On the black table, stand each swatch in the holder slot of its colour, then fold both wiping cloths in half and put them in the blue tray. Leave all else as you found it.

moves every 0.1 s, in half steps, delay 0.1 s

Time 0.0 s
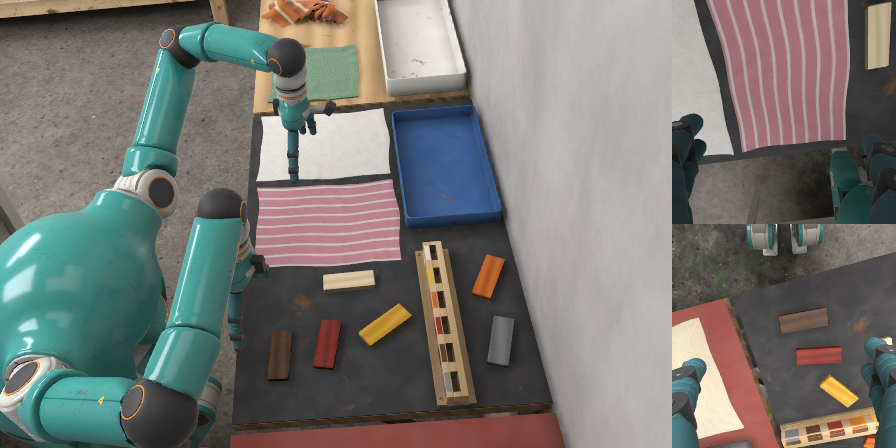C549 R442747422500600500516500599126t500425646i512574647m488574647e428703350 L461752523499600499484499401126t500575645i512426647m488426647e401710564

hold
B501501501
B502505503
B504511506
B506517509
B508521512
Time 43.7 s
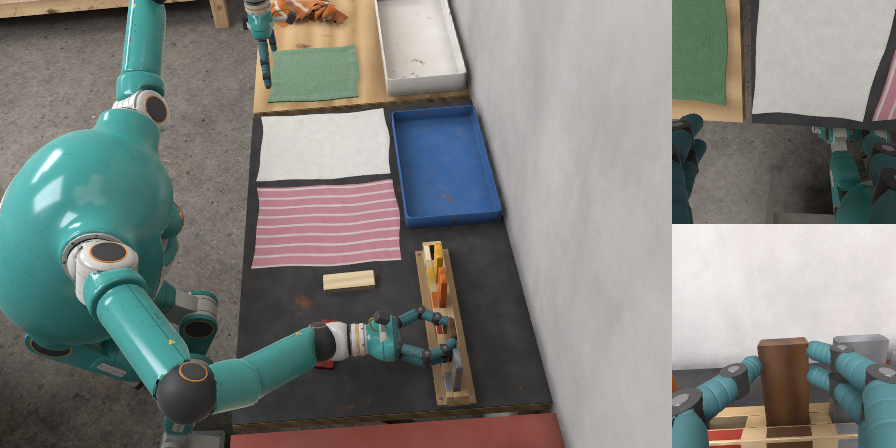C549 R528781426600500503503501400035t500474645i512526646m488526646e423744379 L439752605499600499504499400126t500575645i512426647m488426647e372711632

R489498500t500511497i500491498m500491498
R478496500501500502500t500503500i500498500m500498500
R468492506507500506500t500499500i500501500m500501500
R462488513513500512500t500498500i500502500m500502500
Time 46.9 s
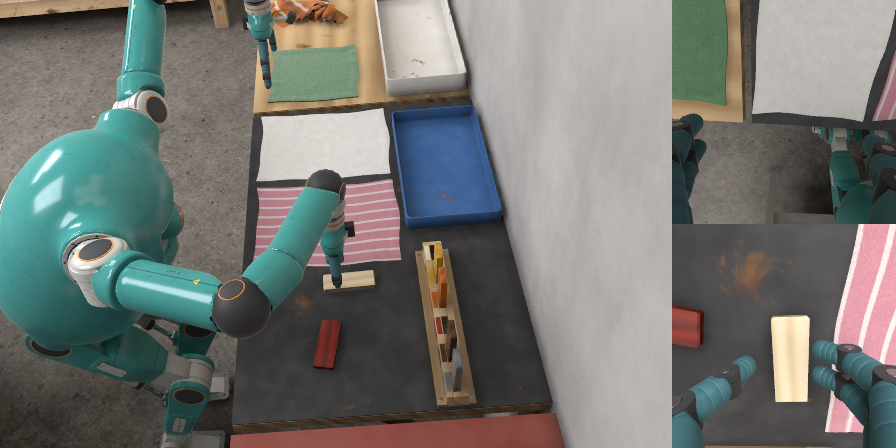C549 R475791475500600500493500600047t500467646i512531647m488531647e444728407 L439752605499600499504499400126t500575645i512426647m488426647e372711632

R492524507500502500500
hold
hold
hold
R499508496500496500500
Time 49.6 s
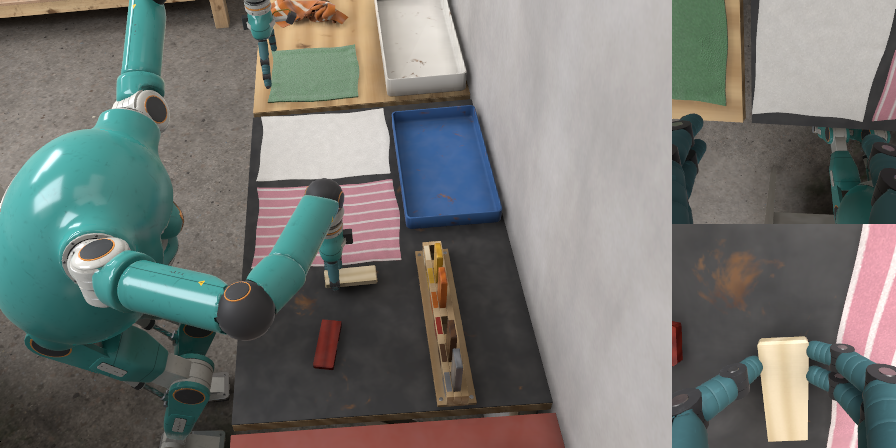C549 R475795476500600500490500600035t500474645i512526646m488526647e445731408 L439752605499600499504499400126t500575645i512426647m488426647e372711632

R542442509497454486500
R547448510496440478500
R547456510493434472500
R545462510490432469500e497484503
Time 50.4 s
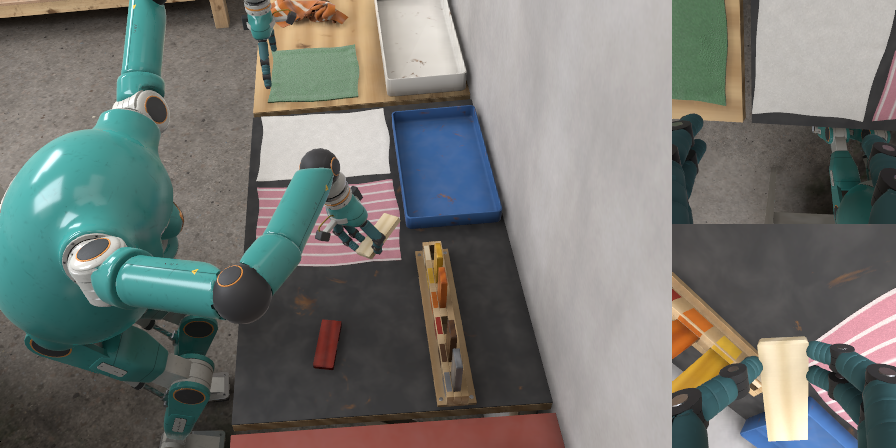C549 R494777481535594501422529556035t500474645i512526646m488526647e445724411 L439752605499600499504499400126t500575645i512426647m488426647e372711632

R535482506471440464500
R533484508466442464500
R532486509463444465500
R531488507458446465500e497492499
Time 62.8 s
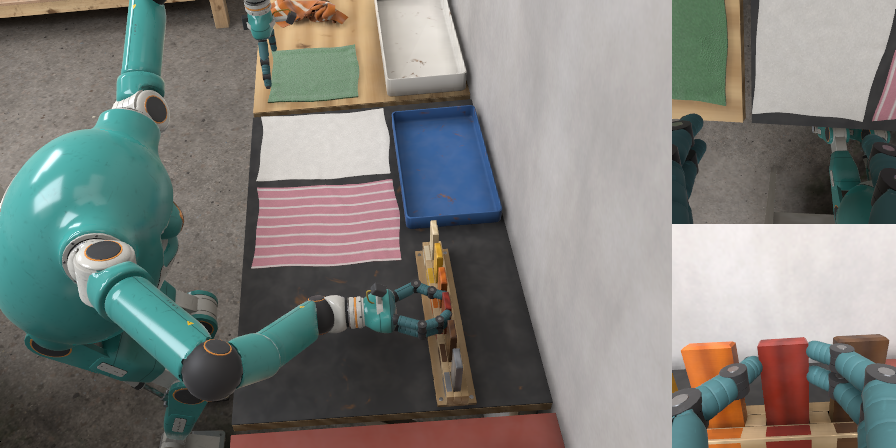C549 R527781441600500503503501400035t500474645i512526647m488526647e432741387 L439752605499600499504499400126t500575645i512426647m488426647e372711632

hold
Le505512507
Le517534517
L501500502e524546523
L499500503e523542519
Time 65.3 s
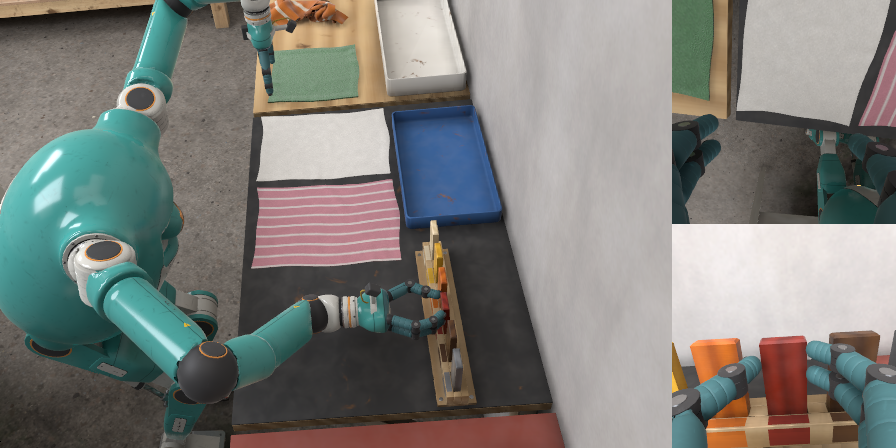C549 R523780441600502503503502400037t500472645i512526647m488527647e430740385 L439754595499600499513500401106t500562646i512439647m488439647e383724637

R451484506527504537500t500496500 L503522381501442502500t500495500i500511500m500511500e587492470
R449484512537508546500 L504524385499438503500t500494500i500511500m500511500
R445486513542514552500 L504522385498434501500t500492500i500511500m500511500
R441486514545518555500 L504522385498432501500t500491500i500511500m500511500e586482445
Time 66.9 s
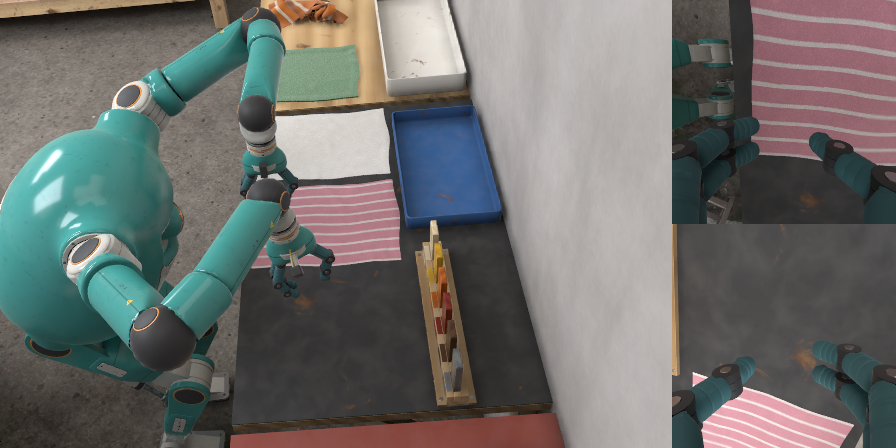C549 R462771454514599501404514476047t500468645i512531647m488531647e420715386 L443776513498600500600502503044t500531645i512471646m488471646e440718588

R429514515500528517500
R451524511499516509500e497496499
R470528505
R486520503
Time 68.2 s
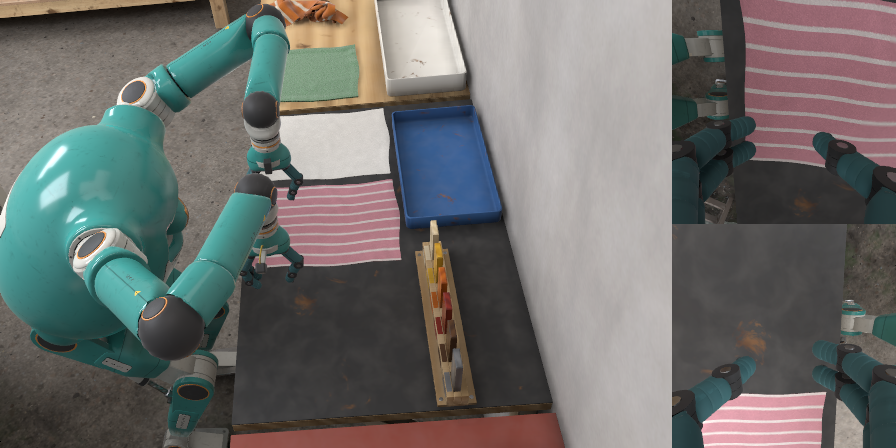C549 R447776462498600500400498497047t500468645i512531647m488531647e423714390 L446776517499600500600501502047t500533646i512469647m488469647e443718592

B521531499
B523533498
B524535498
B523535499
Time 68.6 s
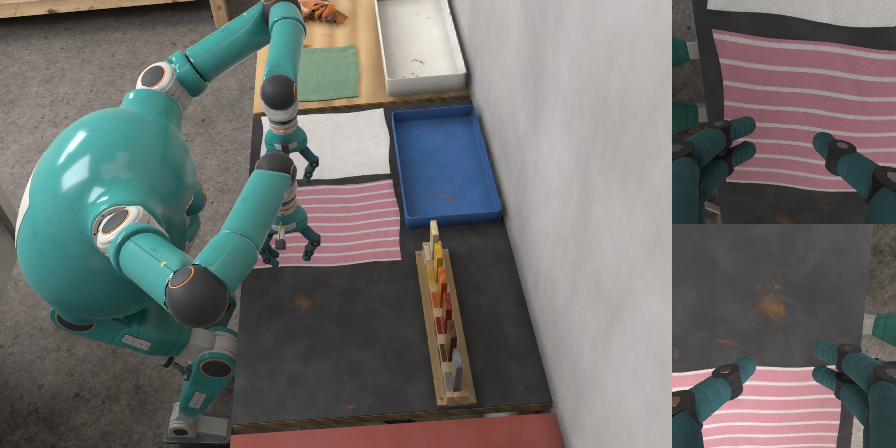C549 R455776475498600500400498498047t500468645i512531647m488531647e431714403 L454776531499600500600501502047t500533646i512469647m488469647e451718605

B522533499
B520529499
B517525499
B513520499
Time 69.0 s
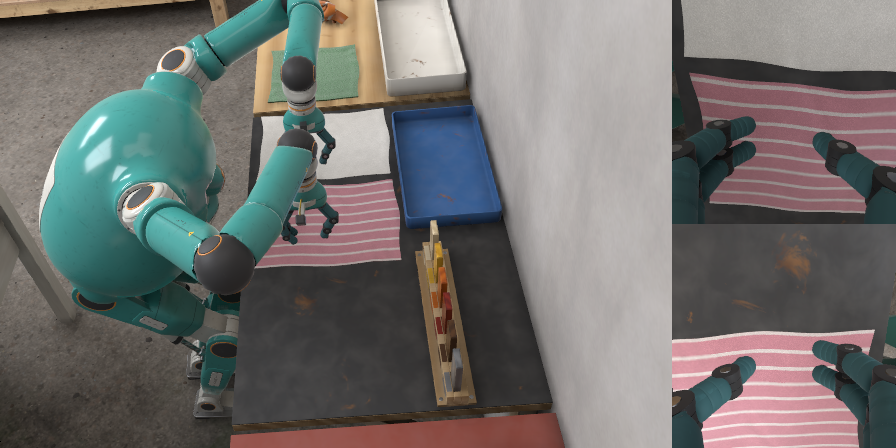C549 R464776489498600500400498498047t500468645i512531647m488531647e439714417 L463776545499600500600501502047t500533646i512469647m488469647e460718619

B510515499
B505508500
hold
hold
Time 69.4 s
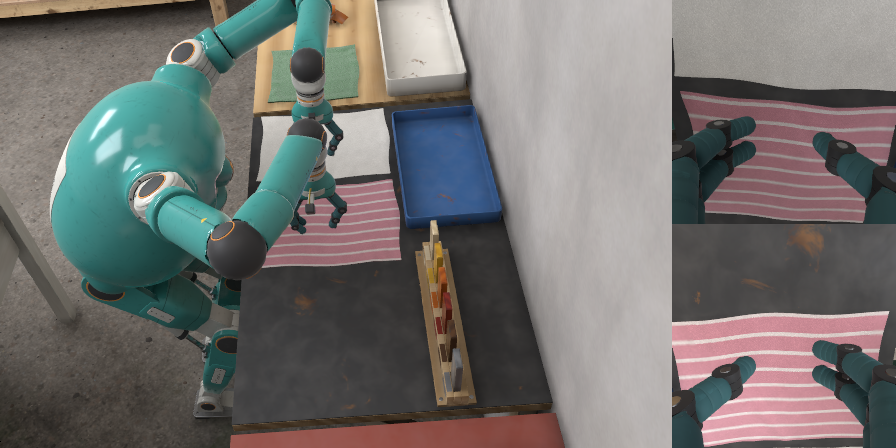C549 R467776495498600500400498498047t500468645i512531647m488531647e443714424 L467776551499600500600501501047t500533646i512469647m488469647e465718626

hold
hold
hold
R501520497t500492500i500508500m500508500 L502520495t500507500i500492500m500492500
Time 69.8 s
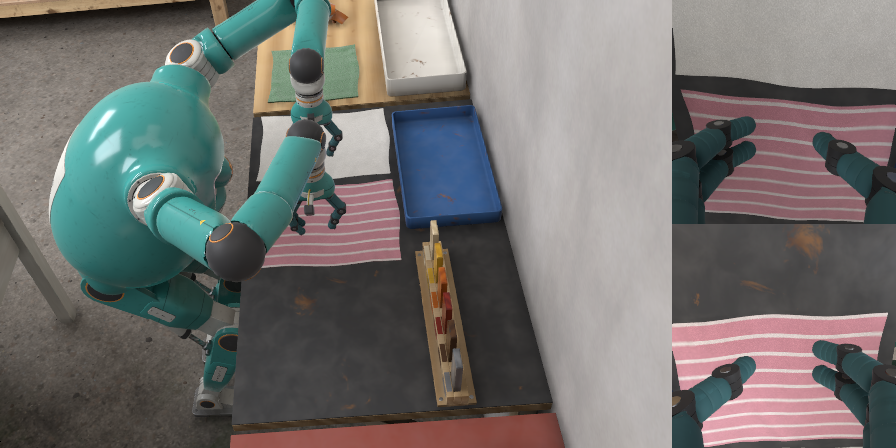C549 R467776494498600500400498498047t500468645i512531647m488531647e443714424 L466776550499600500600501501047t500533646i512469647m488469647e465718626

R502540493 L503540490
R503556490500502500500i500506500m500506500 L505556490
R502560493 L503562492
R500564496 L502566495
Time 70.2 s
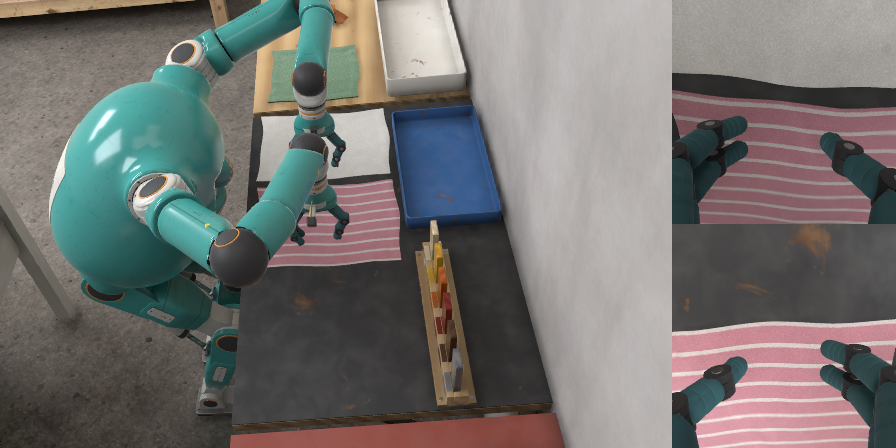C549 R467785493498600500400498499061t500460645i512538647m488538647e444717423 L467785548499600500600501501061t500539646i512462647m488462647e467721624

R501560497 L500562496t500501500
R499552498e510512503 L501554497
R499542498 L502544499
R500530500 L500534500
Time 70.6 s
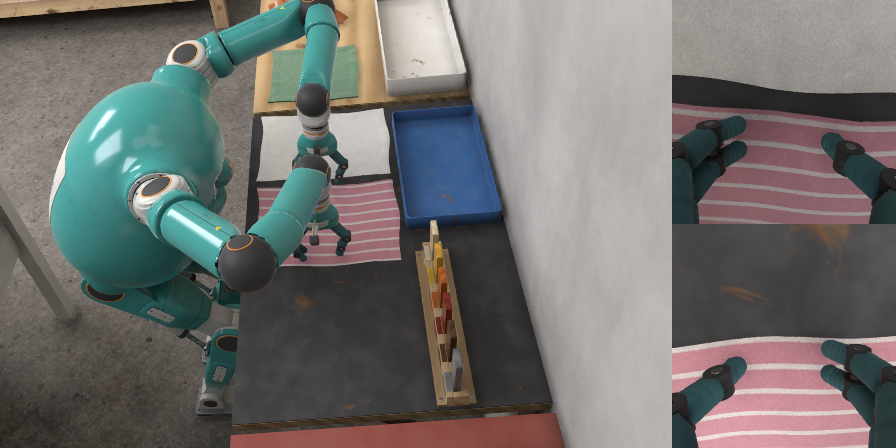C549 R468797493498600500400498499062t500460645i512539647m488539647e446721423 L467798548499600500600501501062t500540646i512461647m488461647e469729623

R500522500 L498522501
R500512500 L500512500
hold
L500506500
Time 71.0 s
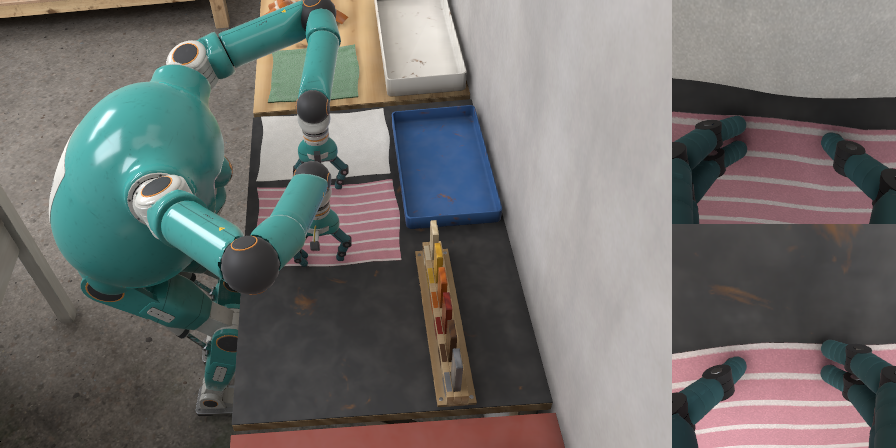C549 R468801493498600500400498499062t500460645i512539647m488539647e448722424 L467801548500600500600500501062t500540645i512461646m488461647e470731622

hold
Rt500504500i500496500m500496500 Lt500496500i500504500m500504500
R500504500t500505500i500495500m500495500 Lt500495500i500505500m500505500
L498504501m500505500
R500504500t500505500i500495500m500495500 Lt500495500m500505500
Rt500505500m500495500 Lt500500501i500505500m500505500
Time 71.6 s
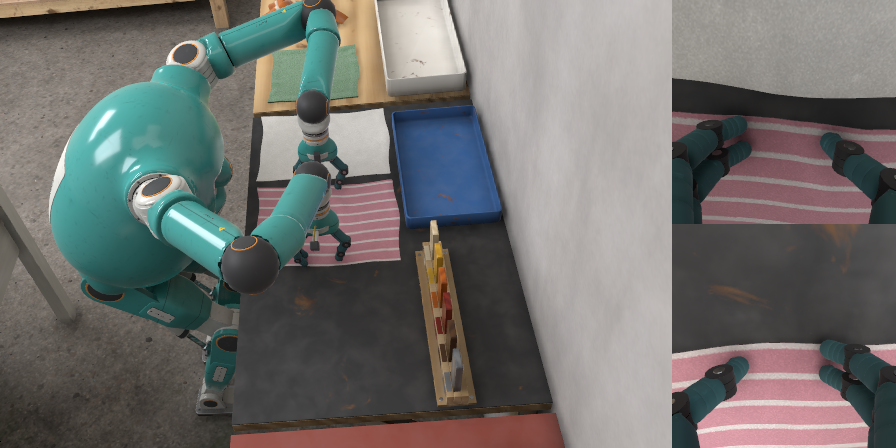C549 R467801493498600500400498499058t500462645i512537647m488537647e448722424 L467801548500600500600500501058t500539645i512462647m488465647e470731622

Ri500495500 Lt500501500i500505500m500505500
Rt500505500i500499500m500501500 Li500505500m500505500
Rt500505500i500501500m500501500 Li500505500m500505500
Rt500505500 Lm500505500
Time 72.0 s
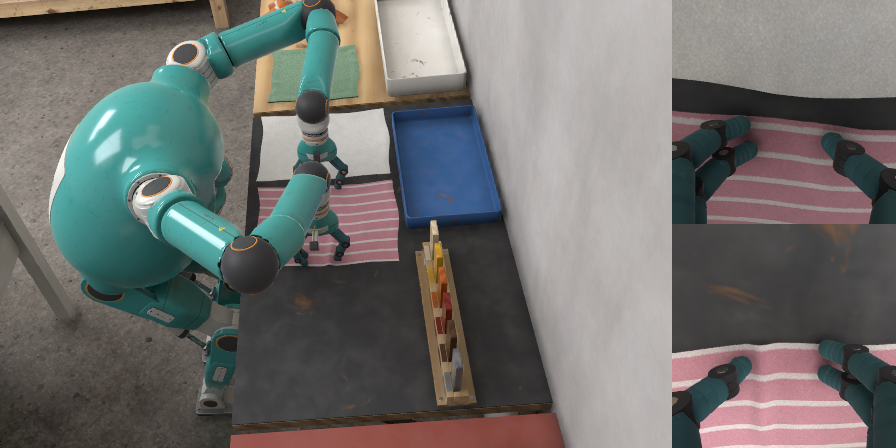C549 R467801493498600500400498499055t500465646i512537647m488536647e448722423 L467801548500600500600500501055t500540645i512465647m488471647e470731622

Rt500505500 Li500505500m500505500
Rt500505500 Lm500505500
Rt500506500 Li500505500m500505500
Lm500505500
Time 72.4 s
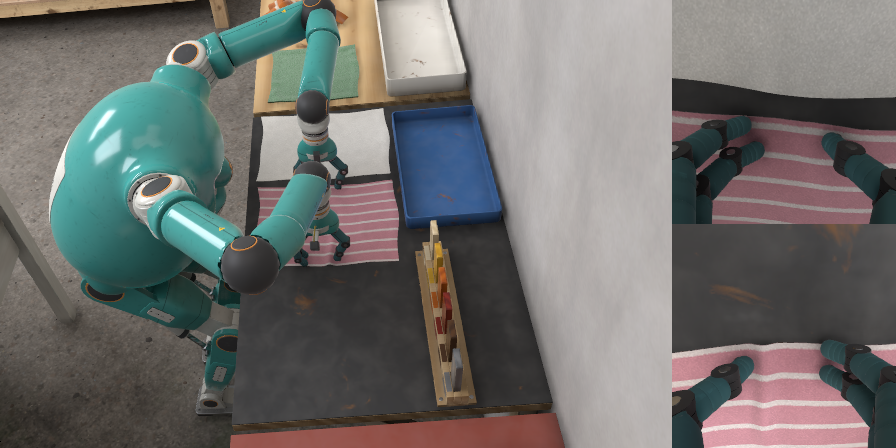C549 R468801493499600500400499499055t500466646i512538647m488538647e448722423 L467801548499600500600501501052t500540645i512465647m488477647e470731622

Rt500506499 Li500501500m500505500
Rt500506499 Lm500505500
Lm500505500
Rt500505500 Li500501500m500506500
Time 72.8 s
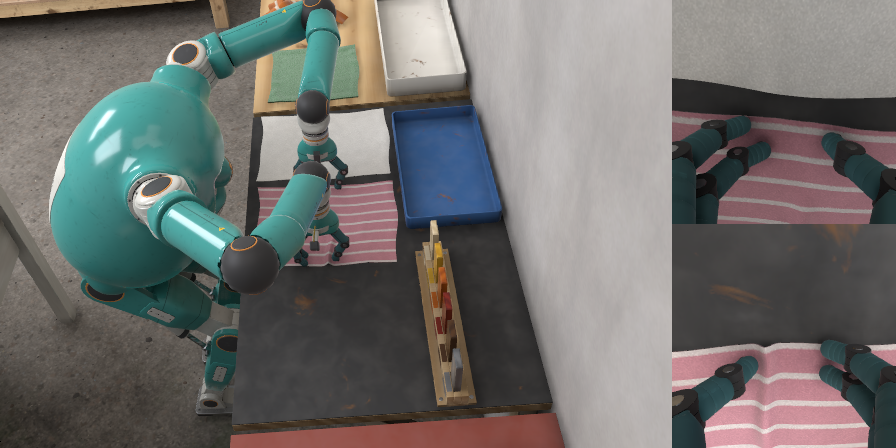C549 R467801493499600500400499499051t500470646i512538646m488537647e447722423 L467801548499600500600501501050t500540645i512465647m488482647e470731622

Rt500505500 Lm500506500
Rt500505500 Lm500506500
Rt500506500 Lt500499500m500502499
Lt500492499i500505499m500507497
Rt500507499 Lt500486498i500510498m500511495
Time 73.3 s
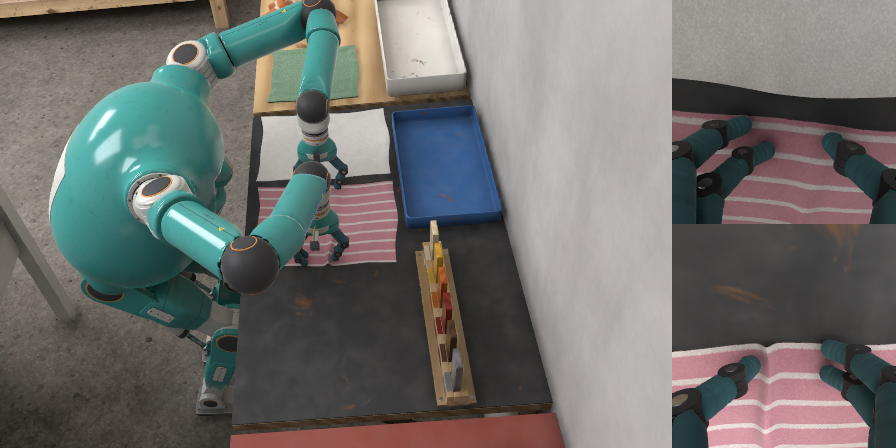C549 R468801493499600500400499499049t500472646i512538647m488538647e447722423 L467801548499600500600501501048t500540645i512466647m488485647e470731622

Rt500507499 L500504500501500502500t500482497i500514497m500513495
Rt500507499 Lt500483497i500513498m500510497
Rt500507499 Lt500486497i500510498m500509498
Lt500490498i500509499m500508499
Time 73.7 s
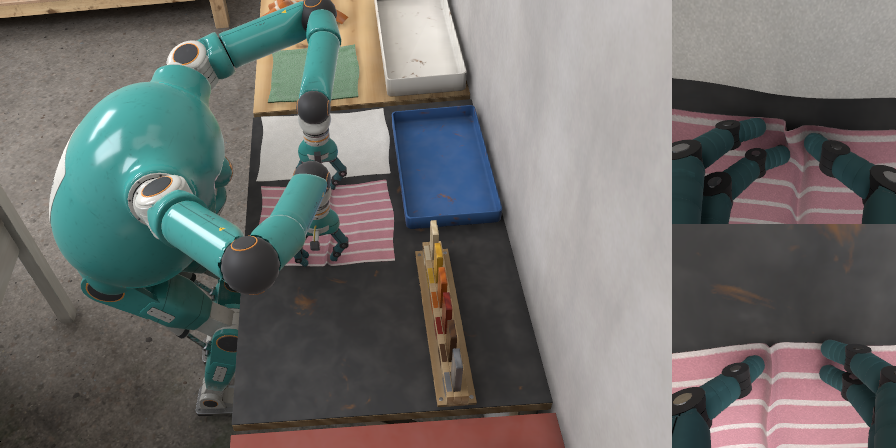C549 R468801493499600500400499499046t500475646i512538647m488538647e447722423 L467802548499600500600501501017t500523643i512479644m488499642e470732622

Rt500506500 Lt500492499i500508499m500508499
Rt500506500 Lt500494499i500507499m500507499
Rt500506499 L500500500499500498500t500494499i500506500m500507499
R496508500500500504500t500507499 L500502500t500493498i500505499m500507498
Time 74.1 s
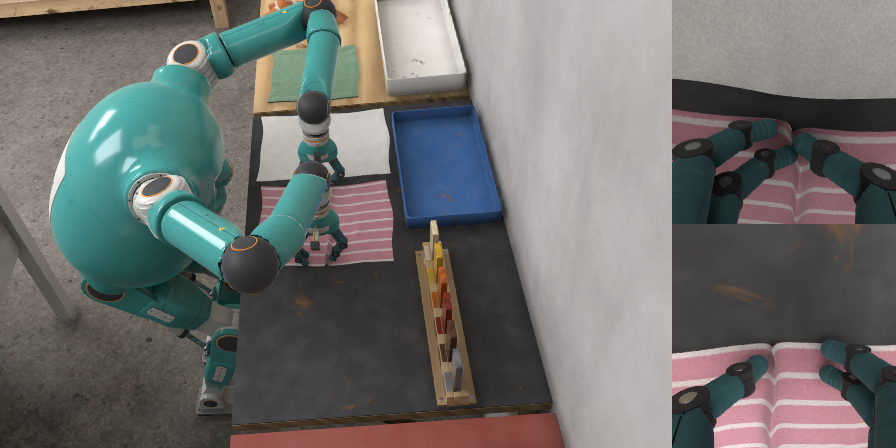C549 R468801493499600500400499499043t500478646i512538647m488537647e447722423 L467802548499600500600501501003t500516642i512488643m488505643e470732622

Rt500507499 L500502500499500498500t500492498i500504500
Rt500505499i500498500m500498500 Lt500491498i500504500
R496506500500500504500t500511496i500492499m500492499 L498500501
Rt500517493i500488498m500488498 Lt500491497i500503499m500507496
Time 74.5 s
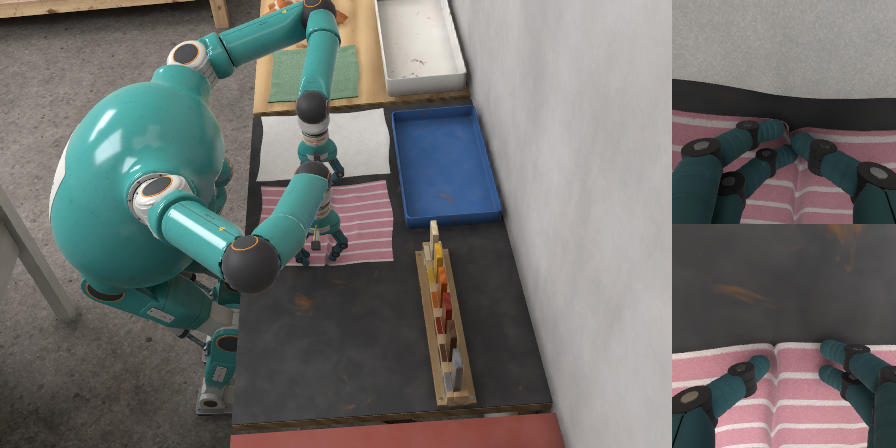C549 R468801493499600500400499499040t500480646i512537647m488536647e448722424 L467802548500600499600500501000t500515643i512493643m488505644e470732623

R496506500t500518493i500487498m500487498 Lt500491496i500503499
Ri500489498m500489498 Lt500491496
Rt500507498i500490499m500492499
Rt500505499i500491499m500494499
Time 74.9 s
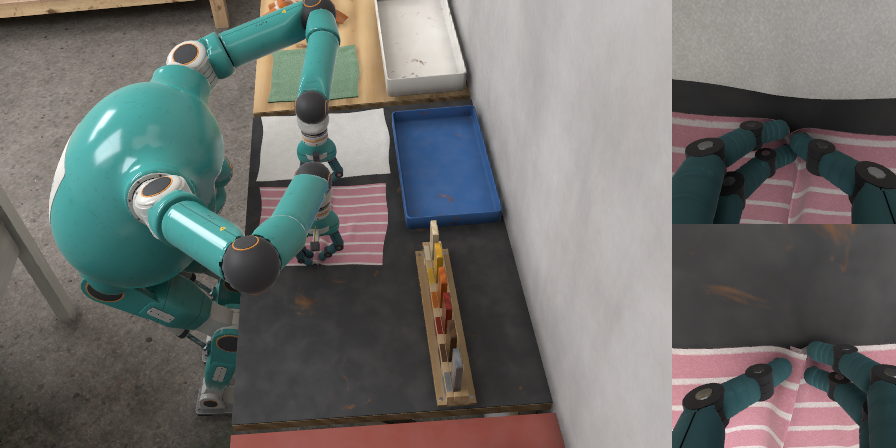C549 R467801493497600500400497499009t500498639i512525645m488523644e448723424 L467802548500600500600500501000t500514643i512495642m488504645e470732623

Rt500505500i500493499m500494499
R502498499t500505499i500493499m500494499
R502500499t500505499i500494499m500494499
Rt500505499i500495499m500495499
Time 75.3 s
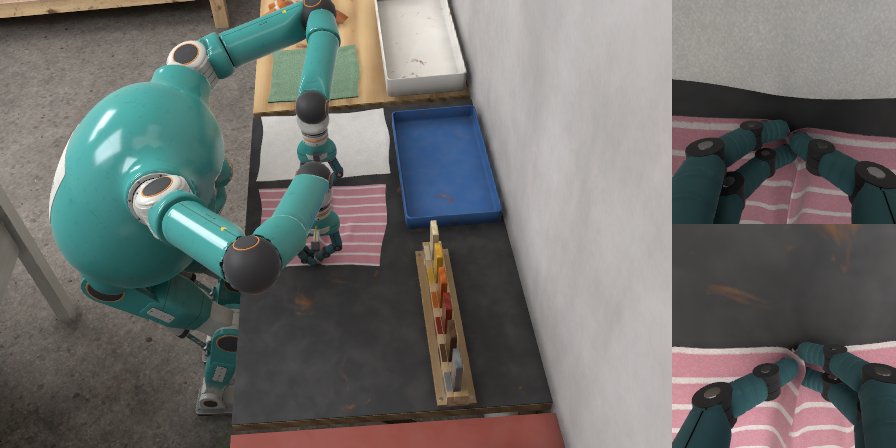C549 R467801493497600500400497499000t500503639i512518644m488518644e448723424 L467802548500600500600500501000t500514643i512495642m488504645e470732623

Ri500495499m500495499
Rt500505498i500494499m500494499
Rt500505498m500493499
Rt500506498
Ri500493498m500493498
Rt500507497m500492498 L502500499
R500498500i500492498 L502496499
R500492500 L500490500e497484497
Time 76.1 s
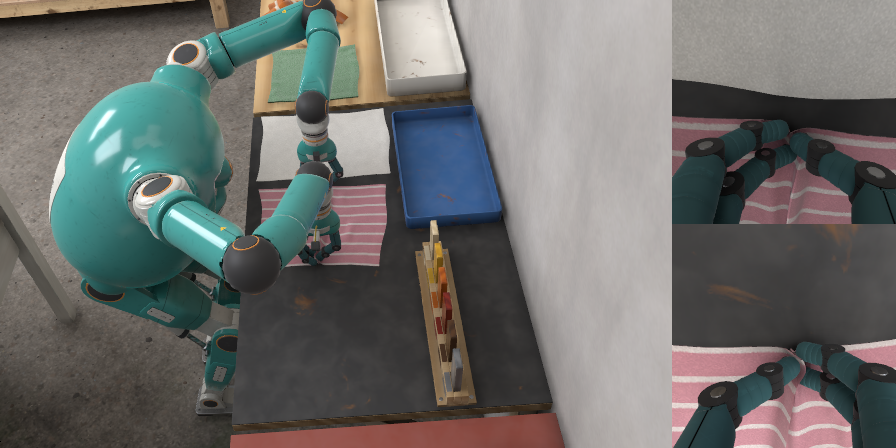C549 R467801493497600500400497499000t500504641i512518645m488518645e448723424 L467802548500600500600500501000t500513643i512495642m488504645e470732623

R500484500t500507496m500491497 L500482500e496480500
R500472500t500508496i500492497 L499472498e496482500
R501456502499500498500 L501458497
R501446504i500491497 L501446497501500502500
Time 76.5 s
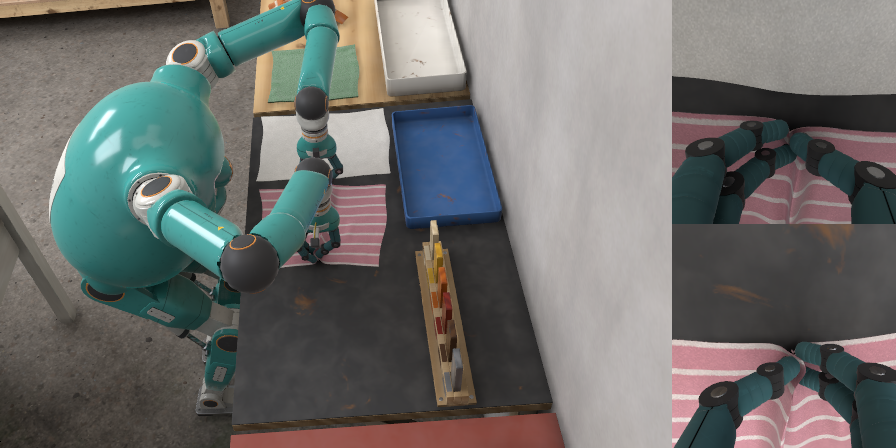C549 R468797493497600500400497499000t500504641i512517645m488517645e447721423 L467798547500600500600500501000t500513643i512495642m488504645e469728623

R501444504m500491497 L501444497
R499456503500500500500 L502456499
R498476501 L502476499
R500494500
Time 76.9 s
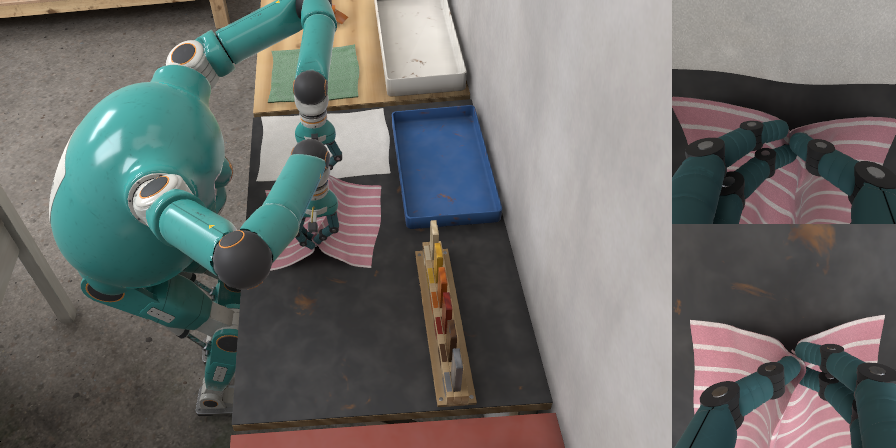C549 R468787493498600500400498499000t500504642i512517645m488517645e445718423 L467787547499600500600501501000t500513643i512495642m488504645e468723623

hold
hold
hold
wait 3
R508480503e499488503 L508478503
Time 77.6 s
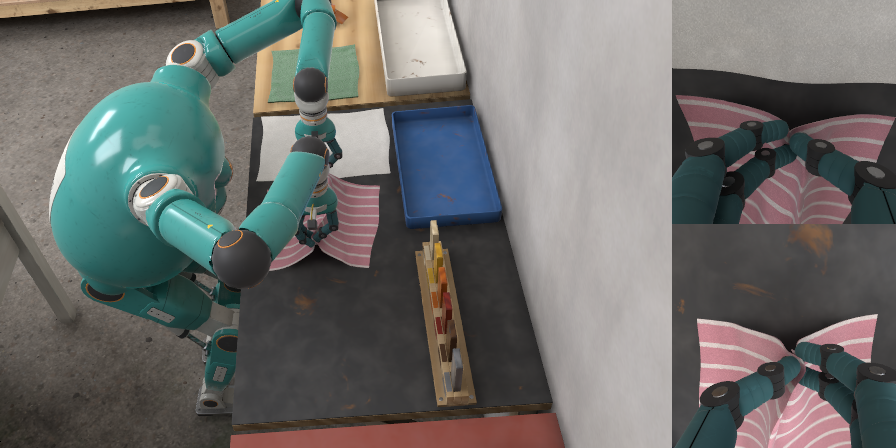C549 R468786493498600500400498499000t500504642i512517645m488517645e445718423 L467786547499600500600501501000t500513643i512495642m488504645e468723623

R520456507e498476507 L520456507
R534436515499500498500 L533436517
R544430526 L543430528
R551430542501500497500 L551430542499500498500
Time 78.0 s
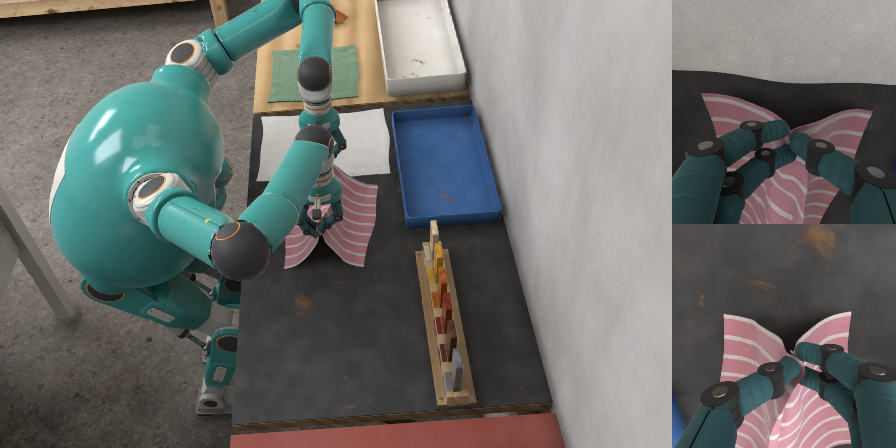C549 R471778495499600500400499499000t500504642i512517645m488517645e445714426 L471778549499600500600501501000t500513643i512495643m488504645e466720624

R553436554500498496500 L553436554500500496500
R558446561500498494500 L556446562502500493500
R564456565499500492500e540474568 L560458567501498491500
R572476562500500489500e537482567 L570476563500498489500
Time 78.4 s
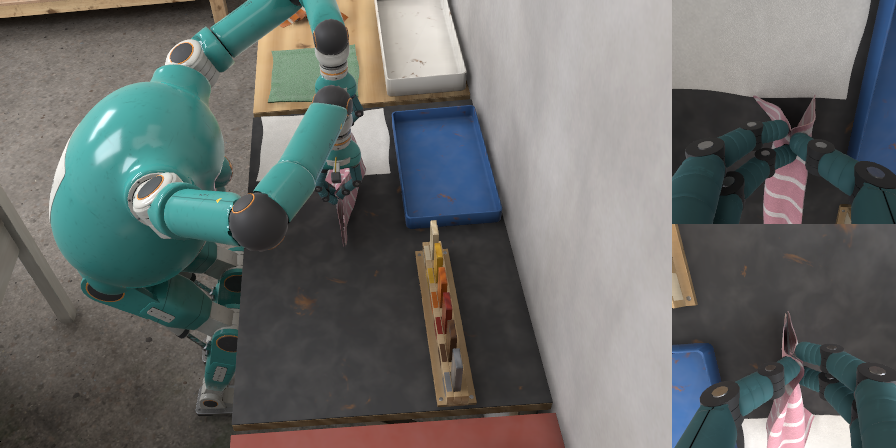C549 R483764506501600500400501498000t500504642i512517645m488517645e453709437 L482764560501600500600499501000t500513643i512495642m488504645e461716632

R578492557501498487500e536492565 L579492559501498487500
R586504550501498487500e537502561 L585504553501498487500
R588508545500500485500e533506558 L587508546500500485500
R593514534500500483500e530514548 L591514535502500482500
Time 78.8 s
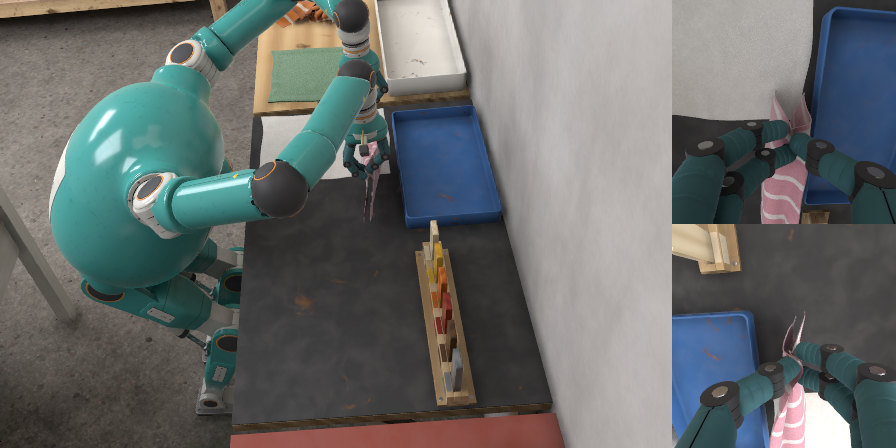C549 R499761519509600500400509497000t500504642i512517645m488517645e461707451 L499761572509600500600491503000t500513643i512495643m488504645e458717638

R592522522499500481500e525520537 L592522522501498480500
R587538509501500480500e520522524 L587538509501500480500
R580558501501500480500 L578558502501500480500
R574570497501500480500 L571570500500500483500
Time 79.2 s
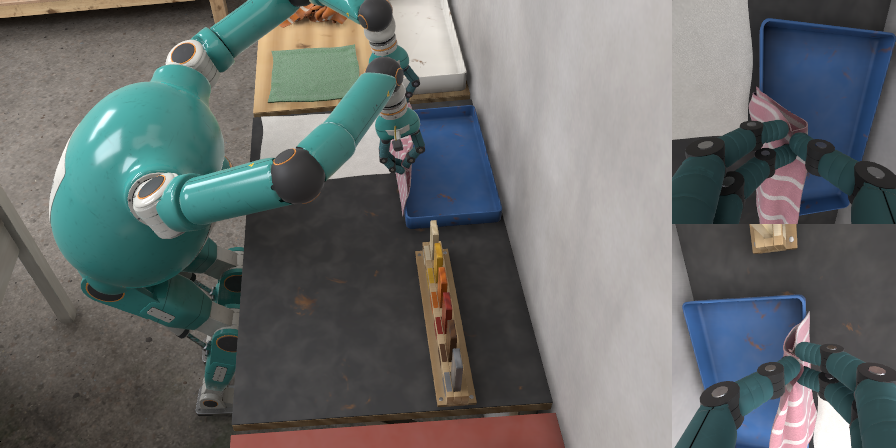C549 R519765525521598500402521498000t500504642i512517645m488517645e467710461 L518766578522598501598478503000t500513643i512495643m488504645e460721637

R570576498500498483500 L568574499500500483500
R568576499500498485500 L570574498500500485500e516532485
R570574498500500485500 L570572498499500486500
R568570497501500487500 L568570499499498487500t500492497
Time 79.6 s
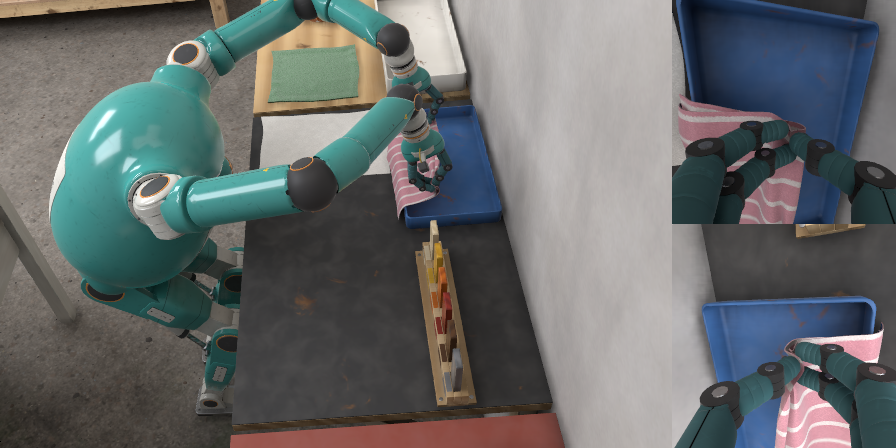C549 R535781525532595501405532497000t500504642i512517645m488517645e472719464 L534782579533594501594467502000t500513642i512495643m488504645e465729634

R562568499500500489500e517538528 L562568499500498489500
R551556499499500492500t500508495e511532523 L549556498499500492500
R536542499500500494500 L536540499500500494500t500492497
R519522499 L519522499
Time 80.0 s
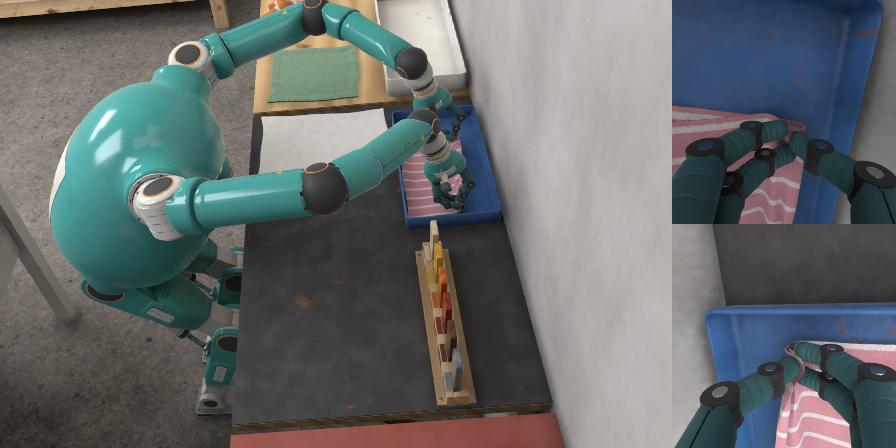C549 R549795525539592501408539497000t500504642i512517645m488517645e476728470 L547795579539592501592461503000t500513643i512495643m488504645e469737629

L506508498499500498500
L500500500i500502500
hold
hold
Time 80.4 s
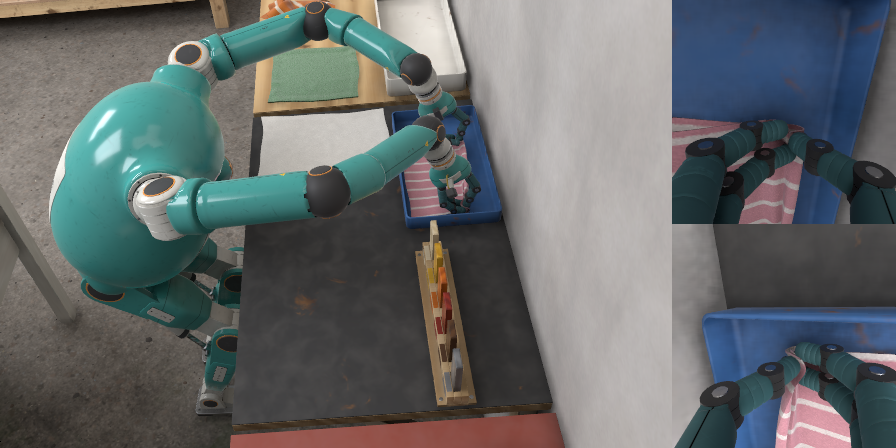C549 R551797525541591501409541497000t500504642i512517645m488517645e477731471 L550798579541591501591459503000t500513643i512495643m488503645e469739628

R508500499t500505497i500492498m500492498 L508500499t500493497i500500499m500506496
R517500500t500493501i500497499m500497499 L517500500t500499500i500494502m500494500
R524498501t500479504i500502501m500502501 L524498501t500507502i500486503m500481502
R528492500t500475504i500504501m500505501 L529492502t500510503i500485503m500477502
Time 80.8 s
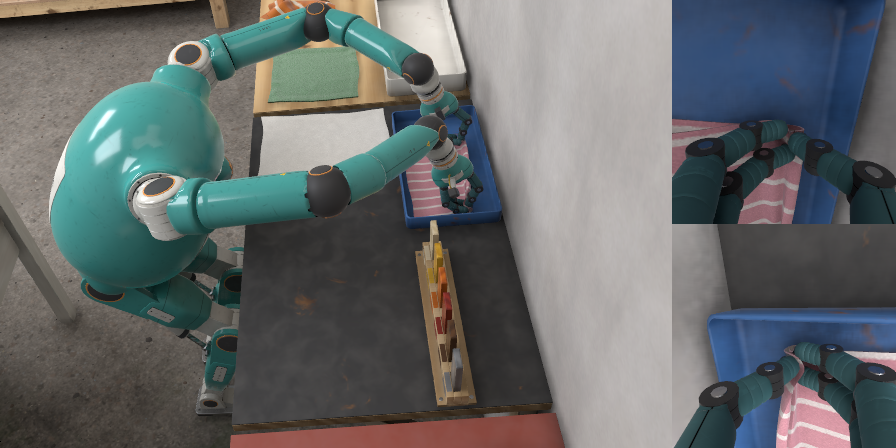C549 R553797525541591501409541497000t500503642i512517645m488516646e477731472 L552798579541591501591459503000t500512643i512494643m488502645e470739626

R528480500t500481502i500505501 L530478499t500509502
R524466501 L525466499i500495501
R510446503t500497500 L511448500
R491432506 L491432506500500500500m500499500
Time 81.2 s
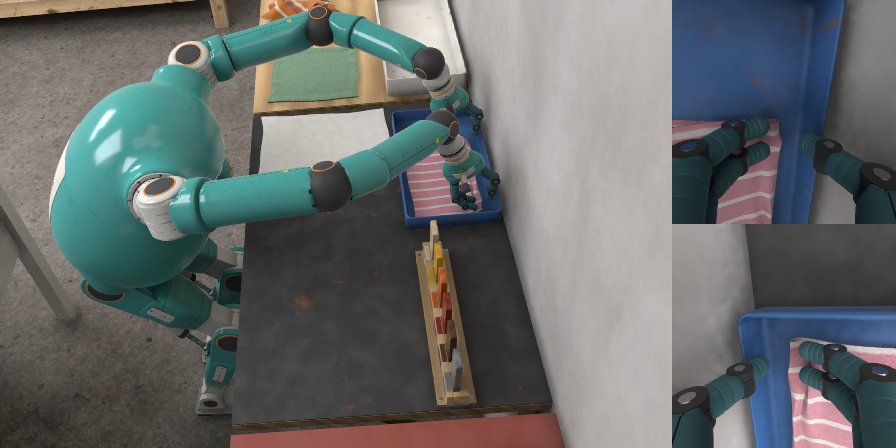C549 R559793525541591501409541497025t500478645i512521646m488520646e478732477 L557794579541591501591459503025t500522645i512480646m488480647e471739621

R458424514500502506500e486450491 L459422516500502506500
R426424525500502515500e482440492 L428422524500502515500
R401436537501502523500e483446496 L402436536500502522500
R387456546501502530500e486460501 L389456546500502528500
